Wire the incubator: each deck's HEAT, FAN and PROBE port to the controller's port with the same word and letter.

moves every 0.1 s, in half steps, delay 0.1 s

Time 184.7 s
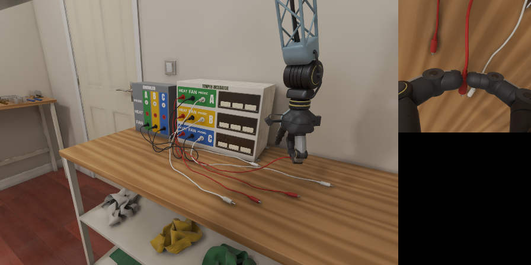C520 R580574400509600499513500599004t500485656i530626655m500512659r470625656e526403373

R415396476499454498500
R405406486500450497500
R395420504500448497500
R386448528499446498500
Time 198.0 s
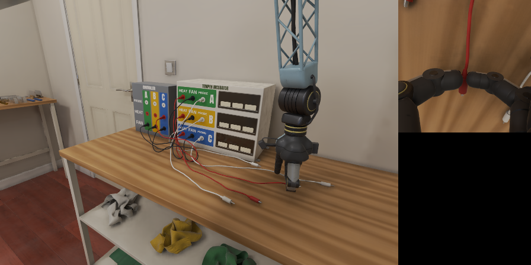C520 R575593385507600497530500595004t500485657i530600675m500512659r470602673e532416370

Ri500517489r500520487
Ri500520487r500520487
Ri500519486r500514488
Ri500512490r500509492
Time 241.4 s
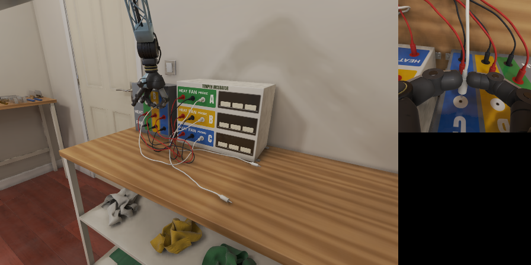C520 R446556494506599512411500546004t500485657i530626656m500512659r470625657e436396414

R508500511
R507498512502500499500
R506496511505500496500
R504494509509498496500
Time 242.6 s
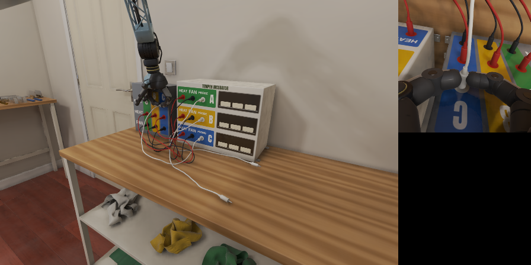C520 R450555500510597523408500540005t500484659i530626656m500512659r470625657e435396414

R501496504r500505495
R498500501r500506494
hold
hold
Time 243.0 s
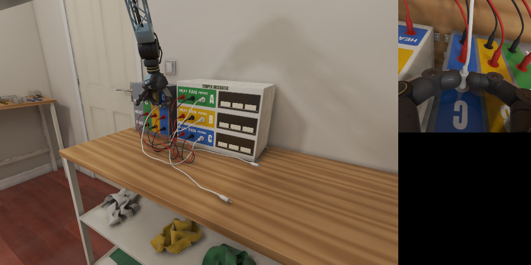C520 R450555500510597523408500540005t500484659i530626656m500512659r470629653e435396414

R498498501506500498500r500499501
R498494504512498496500r500497503
R499492508510496497500
R501492512506494498500
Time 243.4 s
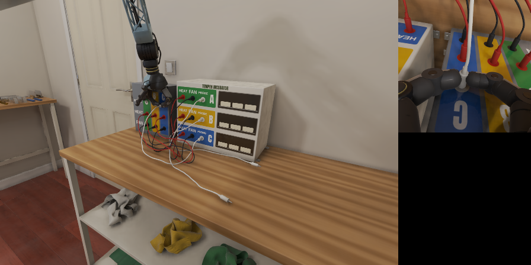C520 R450555500512595528408500539005t500483659i530626656m500511659r470628653e432396414

R505490516
R507490520
hold
R504490519504498499500
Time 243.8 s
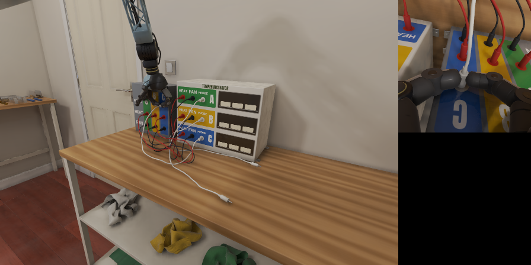C520 R450555501512595529407500538005t500483659i530626656m500511659r470628654e432396413

R502494513
R500496510
R500498510
hold
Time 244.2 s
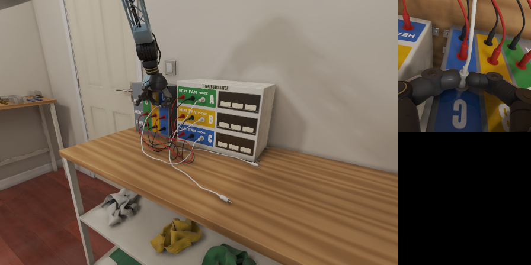C520 R450555501512595530407500538005t500483659i530626656m500511659r470628654e432395413

hold
R501496504t500509494m500486492
R501496502t500501500m500499500
R500496500t500499500m500501500
R499494498
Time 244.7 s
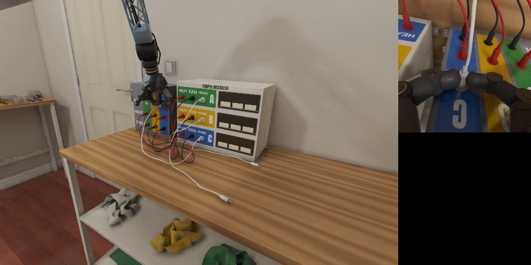C520 R450555501512595530407500538005t500483659i530626656m500511659r470628654e432395413

R492478486t500499500m500501500
R482458466t500498500m500501500
R473448438499504498500t500495499m500505500
R471452414497508500500t500497499i500499501m500505500r500498501
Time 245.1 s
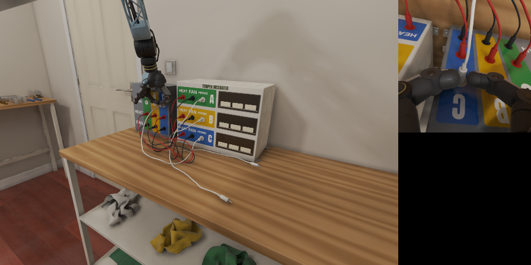C520 R448550498512595531407499537008t500481659i530626656m500513660r470628654e430390411

R486456395494522499500m500505500r500498502
R512456383492538499500t500500499r500498502
R531454374490548500500
R538456374488554501500
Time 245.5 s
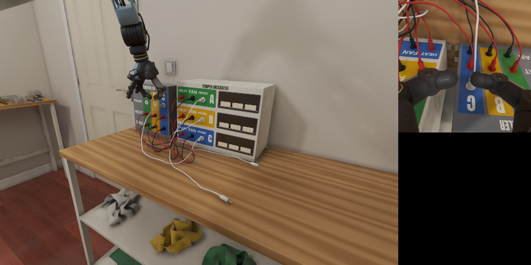C520 R446541477516595526414501550016t500479658i530625656m500518660r470626656e420375403

R544458375487558502500
R549460378487562502500
R562464383487564502500e497464472
R581472392486566505500e521474484
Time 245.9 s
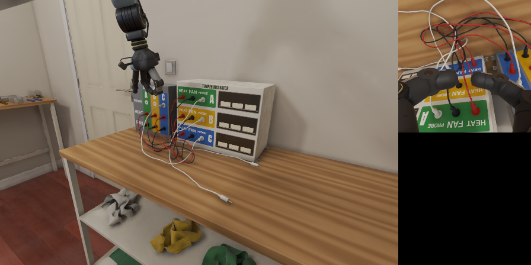C520 R454532451522597512440504580016t500479658i530625656m500519660r470625657e415363394

R602484406486568508500e552488499
R616494421487570510500e579500508
R622500426487570510500
R624502429490570510500
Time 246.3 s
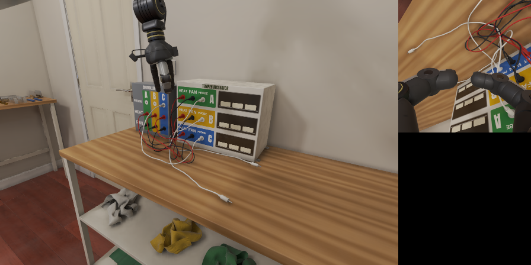C520 R474528431518598494484509598016t500479658i530625656m500519660r470625657e425359392

R622514433493568510500
R622532439496566511500
R613562450497562512500
R601586462498560511500e627580530
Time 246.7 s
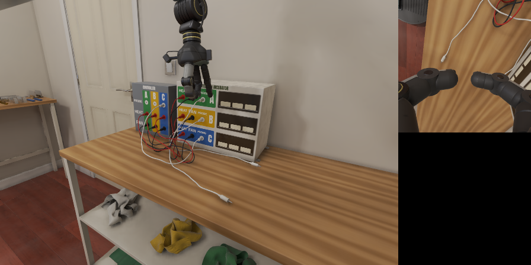C520 R499531417504598483531515594016t500479658i530625656m500519660r470625657e448363395

R593600470500556510500e622592526
R588606474502552509500e622598516
R585610474503542508500e619600506
R585610476504532505500
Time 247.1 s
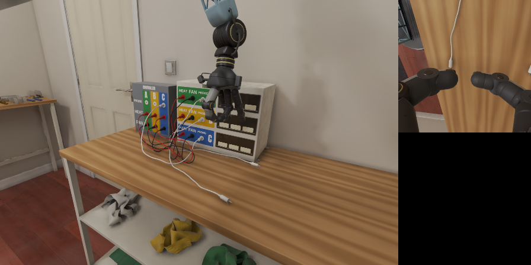C520 R518551410489598483565520573016t500479658i530625656m500519660r470625657e473382400

R583610480504518502500
R577608490
R564602509502500499500
R549592528
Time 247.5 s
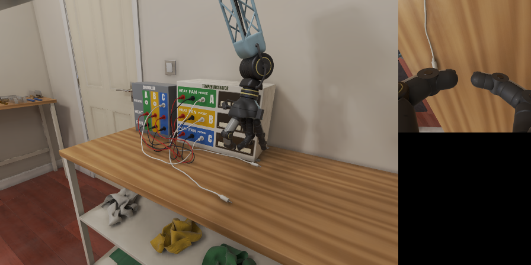C520 R536574406483598486575522562016t500479658i530625656m500519660r470625657e494404400

R528580531
R515568524e506570508
R507550512
R500534507
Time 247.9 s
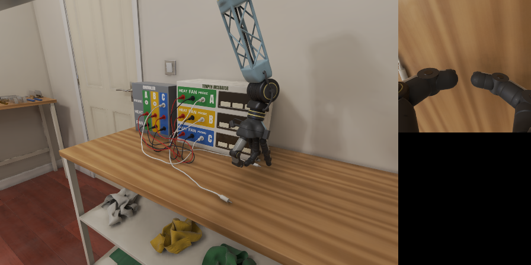C520 R543591411483597486575522562016t500479658i530625656m500519660r470625657e499424402

R501518504
hold
R500500500
Ri500499501
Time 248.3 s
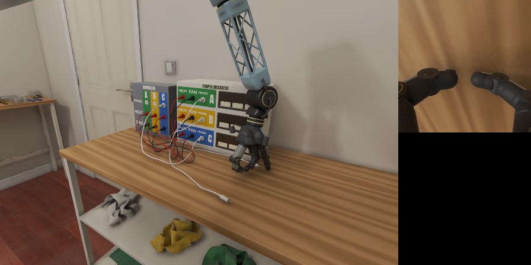C520 R543596412484598487575521563016t500479658i530625656m500519660r470625657e500428402

hold
R500502500
R498506497
R487506480
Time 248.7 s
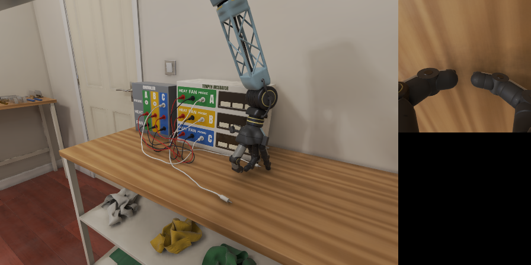C520 R543596412485598487575520563016t500479658i530625656m500519660r470625657e500428402

R477504462r500499501
R470502450i500498502
R469502448i500497503r500497502
R469500448
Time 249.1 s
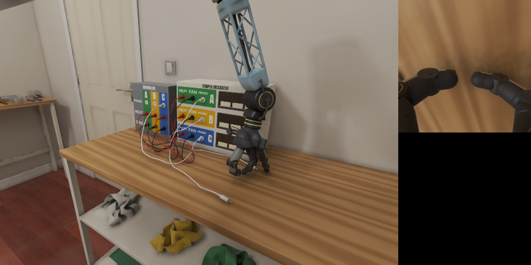C520 R540597406485598487575520563016t500479658i530627655m500519660r470626655e501425401

R470502450i500496503
R470502450i500497503r500497503e511490492
R470502450i500497503r500497503e513490490
R469502448e512488489
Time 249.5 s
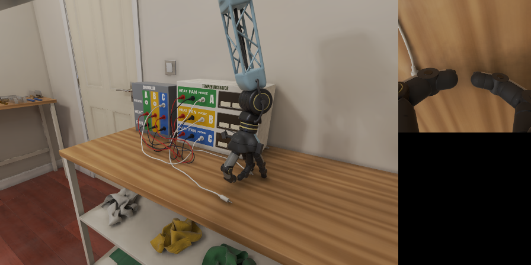C520 R534597396486598487575519563016t500479658i530625656m500519660r470625656e504420398

R471502452i500498502r500498502e513490488
R482500469i500499501e508498494
R494494489e498496501
R502476503498504501500e488480504
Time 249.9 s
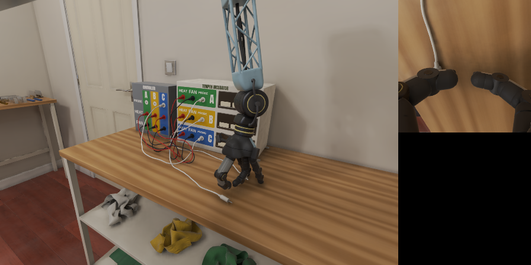C520 R529596387486598487575519563016t500479658i530625656m500519660r470624657e507417395

R508454514500508497500i500497502
R523448538503516490500i500499500r500501499
R536460561505526484500i500501499
R545482576504532479500
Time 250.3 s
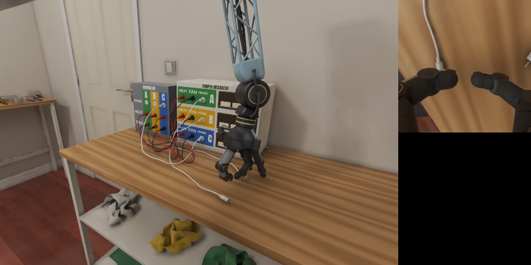C520 R531589390488599489579516559016t500479658i530622659m500519660r470623658e504410395

R547496580503532478500
R542504573501524482500
R537504562500516487500
R526504545501508492500
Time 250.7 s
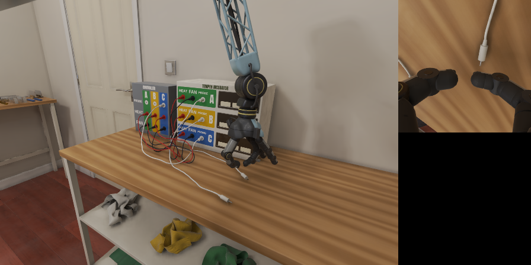C520 R540587406499600493591503540016t500479658i530625657m500519660r470624657e494412402

R521502532
R510502517e490510507
R505502506500500500500e495506504
R500500500e498502501
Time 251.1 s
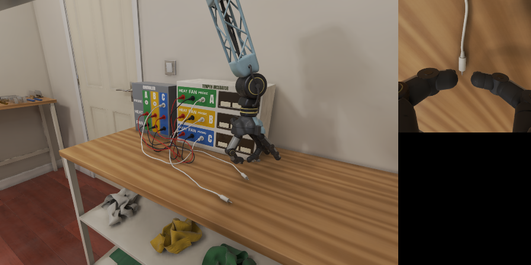C520 R545587413502600493593500537016t500479658i530625657m500519660r470624657e490416406

Re502498499
hold
hold
R496526498500492500500
